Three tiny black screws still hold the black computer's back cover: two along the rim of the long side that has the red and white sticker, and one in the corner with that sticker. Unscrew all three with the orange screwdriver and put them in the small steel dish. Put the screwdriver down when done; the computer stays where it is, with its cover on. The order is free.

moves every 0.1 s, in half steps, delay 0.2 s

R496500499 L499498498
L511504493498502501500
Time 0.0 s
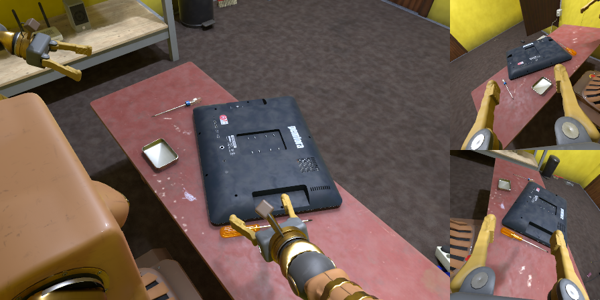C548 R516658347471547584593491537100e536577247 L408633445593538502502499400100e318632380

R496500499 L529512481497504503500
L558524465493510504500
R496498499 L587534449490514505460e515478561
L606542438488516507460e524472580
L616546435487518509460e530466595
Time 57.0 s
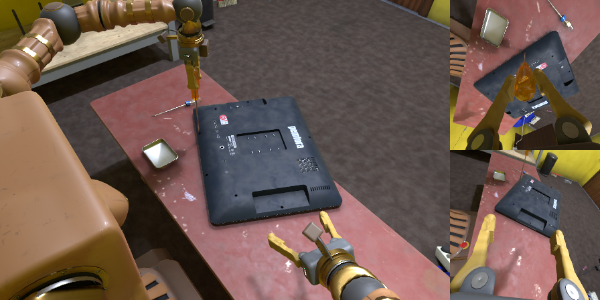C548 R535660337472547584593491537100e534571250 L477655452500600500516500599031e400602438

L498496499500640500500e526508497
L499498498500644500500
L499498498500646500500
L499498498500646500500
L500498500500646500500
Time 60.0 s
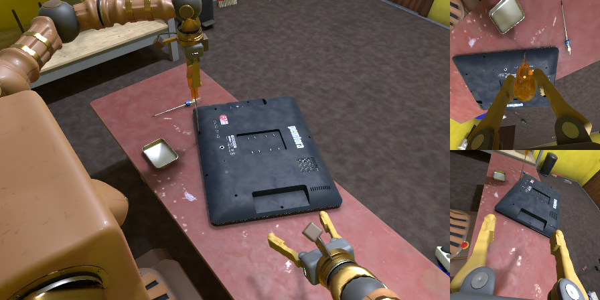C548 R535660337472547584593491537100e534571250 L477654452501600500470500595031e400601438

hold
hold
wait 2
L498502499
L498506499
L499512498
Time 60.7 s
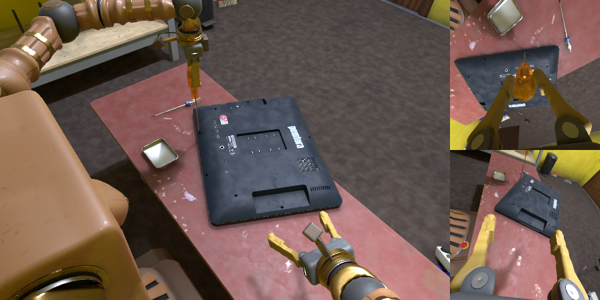C548 R535660337472547584593491537100e534571250 L477654453500600500472500596031e400601438

hold
L497506495500492500500e523516499
L497506495500454500500e524516497
L498506493500410500500
L498506493500374500500
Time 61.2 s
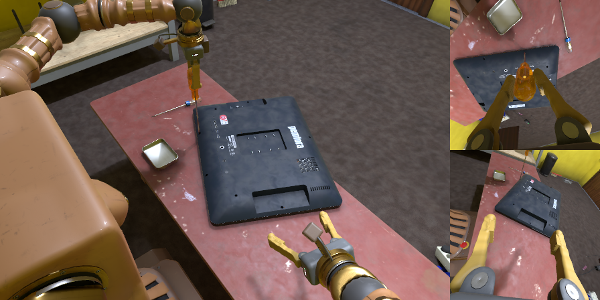C548 R535660337472547584593491537100e534571250 L477655453500600500472500596031e400601438

L497506497498358499500
L499506498498354499500e523512499
L498506499498352499500
L498506499498352499500
L496506499499352498500
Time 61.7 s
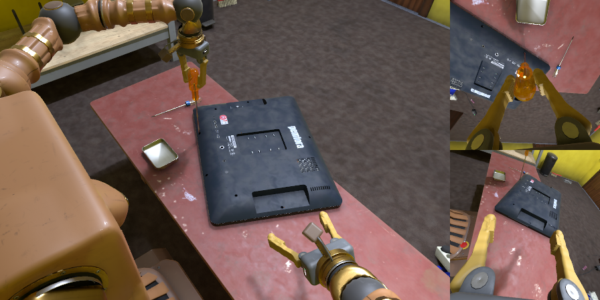C548 R535660337472547584593491537100e534571250 L477655452500600501417499556031e401602438

L497506497501352498500
L497506497501350498500e521512498
L497506497501350498500
L497506497501350498500
L497506497501352498500
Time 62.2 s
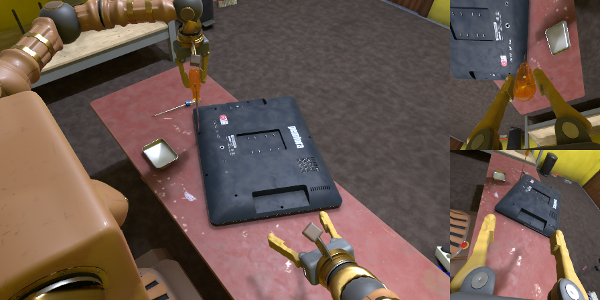C548 R535660337472547584593491537100e534571250 L477655452500600500415500447031e401602438

L500506500500352500500e524510497
L498506499500352500500
L498506499500352500500
L496506499500352500500
L496506499500352500500e521512498
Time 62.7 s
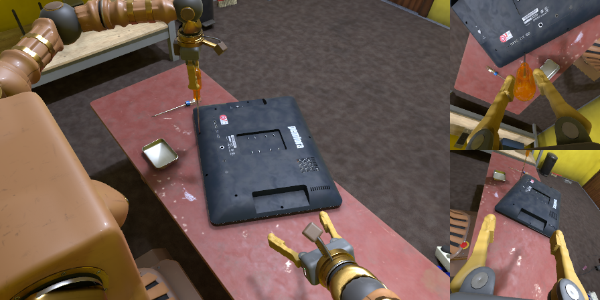C548 R535660337471547584593491537100e534571250 L478655452500600500503500400031e401602438

L496506499500350500500
L496506499500350500500
L495506496500352500500
Re508508523 L495506496500352500500e524512497
L495506496500352500500
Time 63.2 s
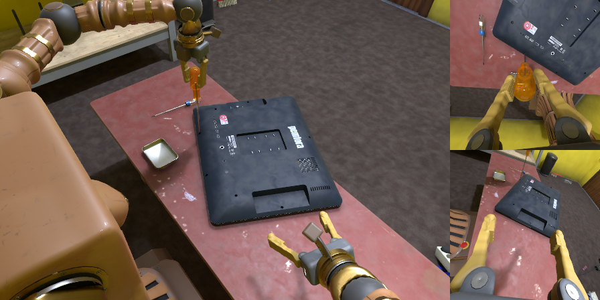C548 R535660337472547584593491537100e534571250 L478655452501600500588500453031e401602438

L498506501498352501500
L498506499498352501500
L498506499498352501500
Re508508523 L495506494500352500500e524512497
L494506498498358499500
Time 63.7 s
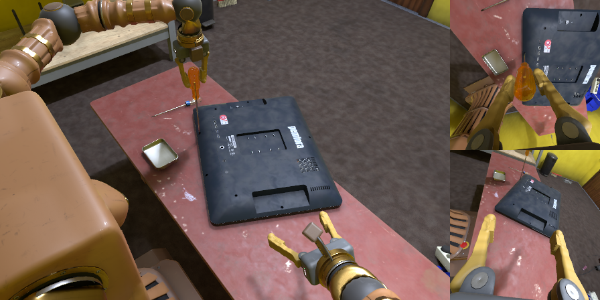C548 R535660337472547584593491537100e534571250 L478655452501600500585499552031e401602438

L494506498498398499500
L494506498498442499500
hold
hold
hold
